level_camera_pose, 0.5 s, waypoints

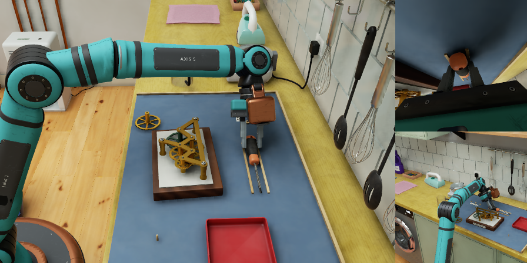R 153 657 808, 1 82 -57, 100 0 2, 31. Camera 694, 0 61 80, 100 -1 0
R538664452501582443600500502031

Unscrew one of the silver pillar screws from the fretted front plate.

R538663452501582443600501502050
